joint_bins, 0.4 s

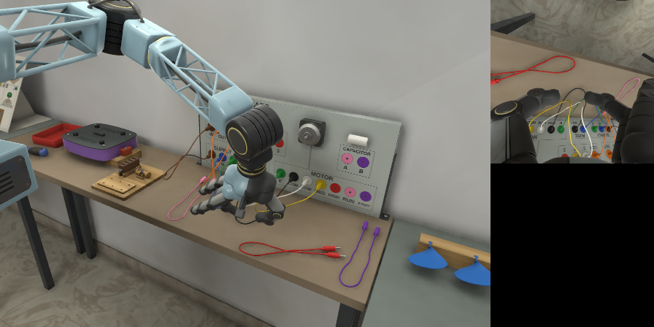R joints -5 85 -71 121 -71 -87 -33, 497 -365 99, 32 14 -94, -9 99 12, 40, tips 0 -33 158, 30 123 159, 0 31 160, -30 125 157. Torso joints 646. Camera -171 -590 601, 84 29 -45, 34 -94 2

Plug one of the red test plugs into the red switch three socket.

132 129 128 129 137 132 141 50 128 132 128 128 128 128 128 124 128 128 128 128 128
